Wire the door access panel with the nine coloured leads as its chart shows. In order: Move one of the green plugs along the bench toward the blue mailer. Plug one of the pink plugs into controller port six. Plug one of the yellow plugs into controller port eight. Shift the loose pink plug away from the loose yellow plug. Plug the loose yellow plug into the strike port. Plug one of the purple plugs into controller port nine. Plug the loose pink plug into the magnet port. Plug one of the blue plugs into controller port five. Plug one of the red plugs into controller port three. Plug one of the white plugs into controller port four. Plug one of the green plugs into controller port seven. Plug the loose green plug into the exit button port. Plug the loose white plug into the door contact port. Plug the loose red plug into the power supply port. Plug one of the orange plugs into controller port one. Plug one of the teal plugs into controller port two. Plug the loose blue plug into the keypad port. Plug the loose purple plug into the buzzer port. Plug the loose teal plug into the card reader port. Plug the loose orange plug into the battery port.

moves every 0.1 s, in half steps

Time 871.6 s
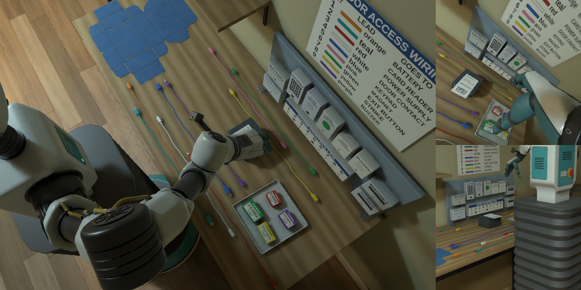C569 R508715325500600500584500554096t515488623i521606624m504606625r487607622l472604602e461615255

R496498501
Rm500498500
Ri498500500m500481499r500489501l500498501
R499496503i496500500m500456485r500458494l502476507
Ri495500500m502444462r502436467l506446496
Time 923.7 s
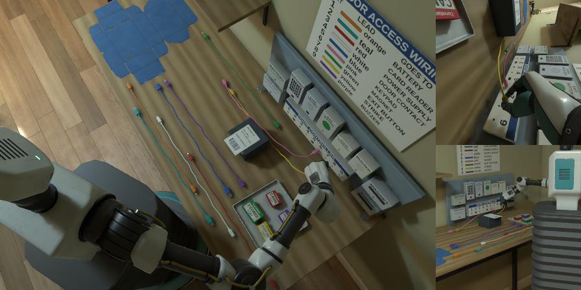C569 R580778327559571538446500584000t516536624i516559626m507545563r490543556l478542551e505729240

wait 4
R497496499
hold
hold
hold
R501506502501498497500
R503516503501496497500
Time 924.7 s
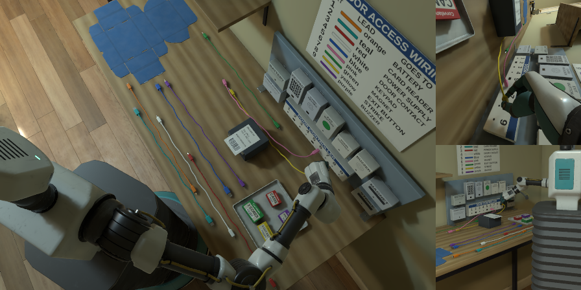C569 R580779327559571538446500584001t516536624i516559626m507545563r490543556l478542551e505730240

R503520503501496497500
R503518503
R503516503501498497500
R503512503
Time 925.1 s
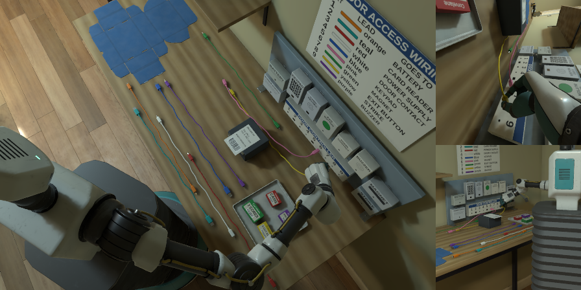C569 R581783328560570540444500583001t516536624i516559626m507545563r490543556l478542551e504733244

R501508504499498498500
R501506504500498500500
R502502506
R504500505
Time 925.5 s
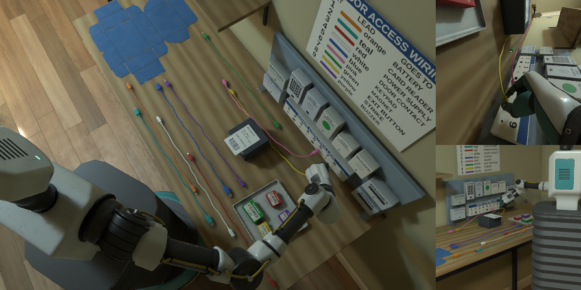C569 R582785329559569541443500582001t516536624i516559626m507545563r490543556l478542551e504735247

R504498505
R503496503
R504494505
R506494504
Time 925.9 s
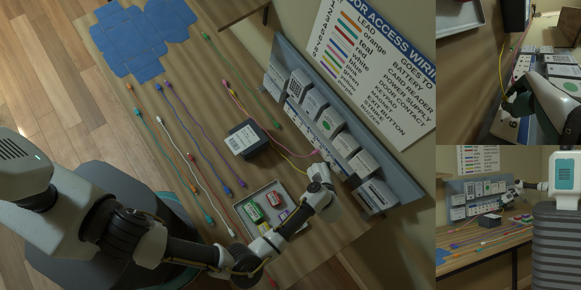C569 R584786330559569541443500582000t516536624i516559626m507545563r490543556l478542551e504736250

R506496504499498498500t500513496
R507494506497496497500
R508496505497494497500t500516495i503483494
R508494505497494497500t500518493i503480492
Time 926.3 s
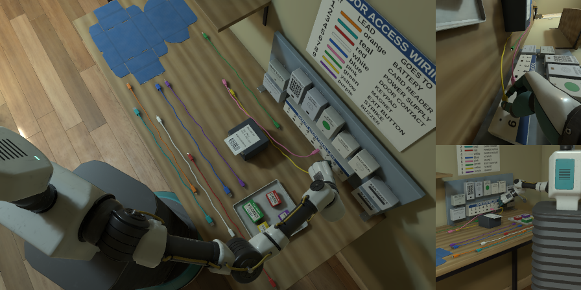C569 R585785331559569542441502581000t516537624i516559626m507545563r490543556l478542551e505736254

R506496504t500521492i504477491
Rt501523490i505475489
Rt501526489i505472487
Rt501527488i504471486
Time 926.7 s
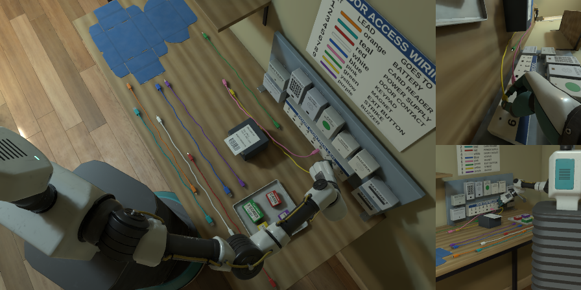C569 R586785331558569542440503580000t516538624i516559626m507545563r490543556l478542551e505736255

hold
hold
hold
R504494505
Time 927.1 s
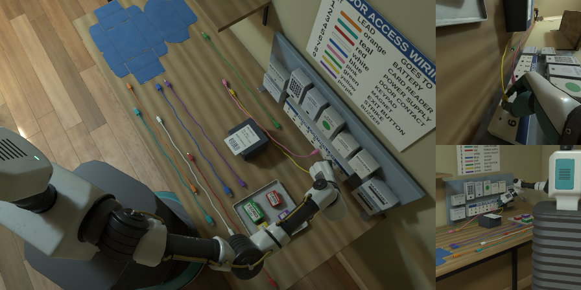C569 R586785331558569542440503580000t516538624i516559626m507545563r490543556l478542551e505736255

R507494508499498498500t502532484i507466482
R510494509497496497500t502533483i507465480
R513494510497496497500t502533483i507464480
R514494509499496496500
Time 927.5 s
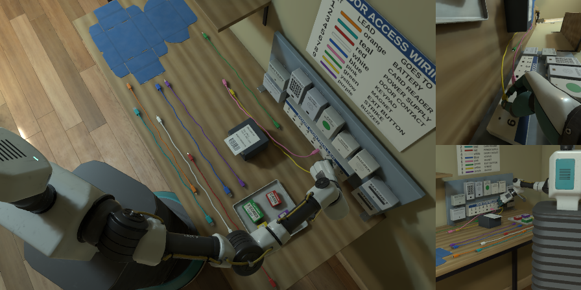C569 R586785331558570542438504578000t517538624i516559626m507545563r490543556l478542551e505736259

R517494511499496496500
R517494511496494495500
R515492511
R514492509499498496500t502533483
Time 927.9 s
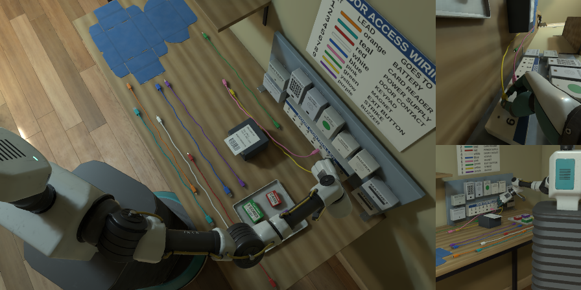C569 R588785332557570543435507575000t519539624i517560626m507545563r490543556l478542551e506735263

hold
hold
R508494505
R501494502
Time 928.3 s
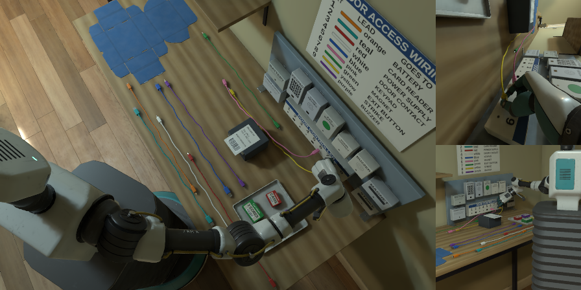C569 R588785332556570543434507575000t519539624i517560626m507545563r490543556l478542551e507734264

R497496499501500497500
R493496498
R493494498
hold
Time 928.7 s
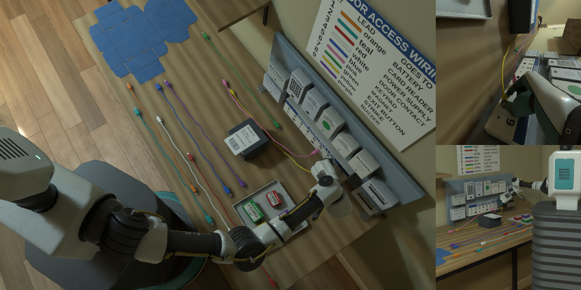C569 R587785332557570543434507575000t518539624i516559626m507545563r490543556l478542551e506735260

Rt501527488i505470486
Rt500519492i503478491m500501499r500501499
Rt500515494i503482493
R496494500t500508497i502490497
Rt500501500i501500500m500499501r500499500
Rt500499500i500502500
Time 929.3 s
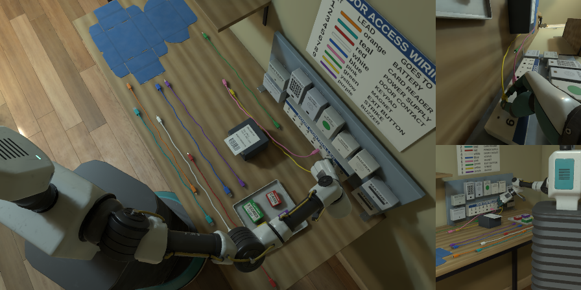C569 R587785332557570543434507575002t518536624i516561626m507545562r490543555l478542551e506735260

Rt500497500i500504500
Rt499494499i499504499m500500502r500499502l500499501
Rt498494500m500497504r500499503l501498505
Ri499500499m499498507r500498508l500499504
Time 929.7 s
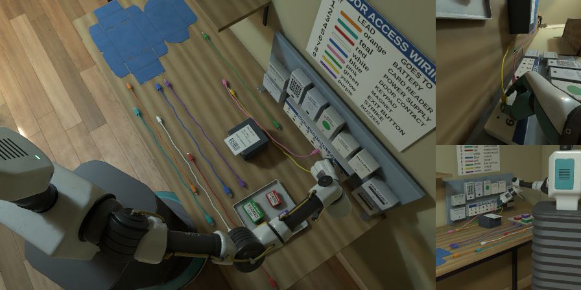C569 R587785332557570543434507575008t517531624i515565625m507543566r490542558l478540553e506735260

Rt498499501m499500507l501498504
R492490497m499501505r500499504l500499505
R486478491m500501504r500500502
R475468490499504503500i500499500r500500502
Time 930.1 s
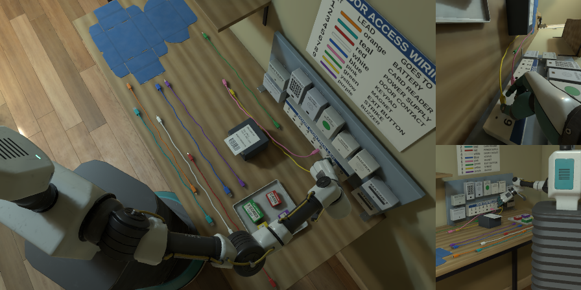C569 R586783331557570543434507575008t516530625i515564625m506543572r490540564l478539559e506735257

R464462495496510506500m500500502
R453466507493518509500t500499499i500501500m500500502r500500502
R449472518491526514500i500501500
R444480528490532519500
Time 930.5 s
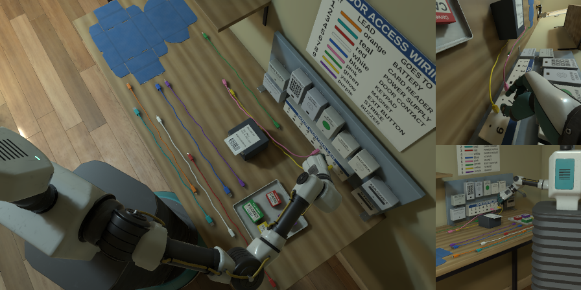C569 R577778332557576531445507583009t516530624i515565625m506543574r490540566l478539559e504734247

R442482533490538523500
R440488538489542528500
R440490540492546529500
R442492544493548531500
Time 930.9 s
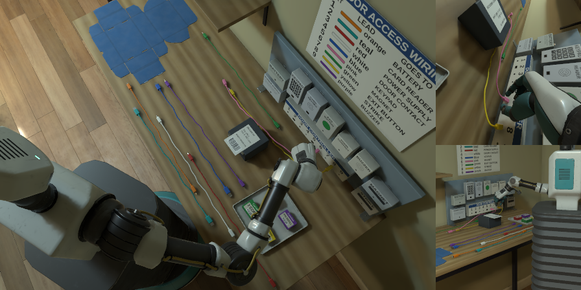C569 R565776338547588510471505595010t515530624i515565625m506543574r490540566l478539559e500741251

R440492545495548532500
R442494544497544531500
R444496539500540528500
R451496534500532522500
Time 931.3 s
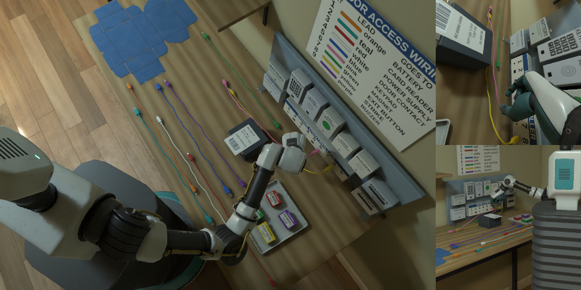C569 R553776346529596497499503600010t515530624i515565625m506543574r490540566l478539559e494750264

R459498527501524515500
R471498520502516510500
R484496508
hold
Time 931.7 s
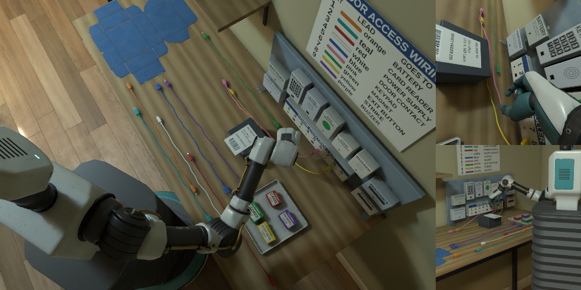C569 R548776350523597495508503600010t515530624i515565625m506543574r490540566l478539559e490754269

hold
hold
B500500501
B503506511
B508516529
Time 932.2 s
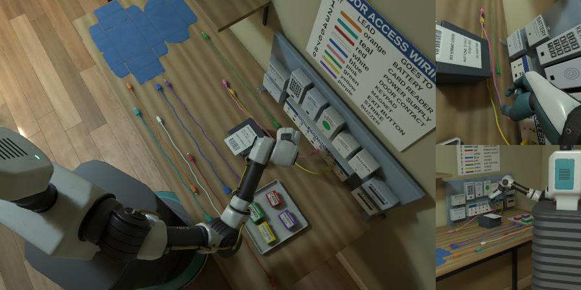C569 R548776351523597496507503600010t515530624i515565625m506543574r490540566l478539559e490753270

B512525545
R492496514497500499500 B514528550
B513525543
B508516526
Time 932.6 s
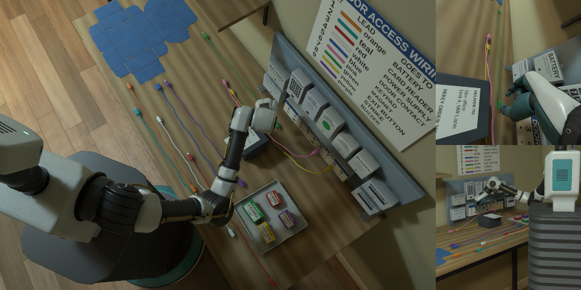C569 R529776382524597498494504600010t515530624i515565625m506543574r490540566l478539559e484754294

hold
hold
R504498488
hold
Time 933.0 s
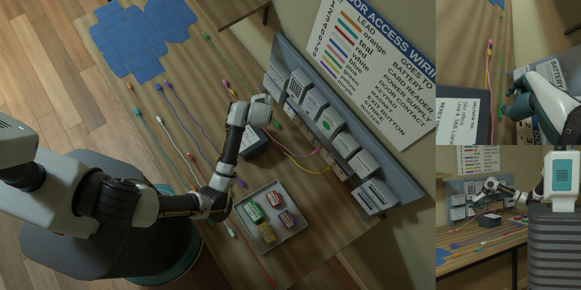C569 R528776383523597499493503600010t515530624i515565625m506543574r490540566l478539559e484753295

hold
hold
hold
hold
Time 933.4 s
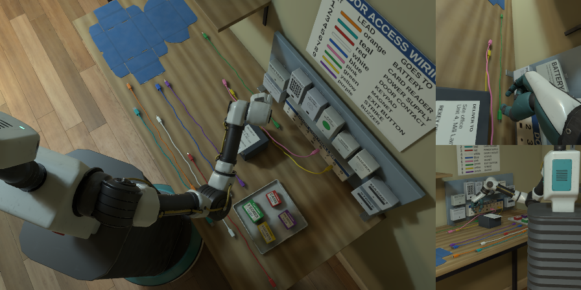C569 R527776384524597498493503600010t515530624i515565625m506543574r490540566l478539559e483754296

hold
hold
R487496516500506504500
R476496533499514509500
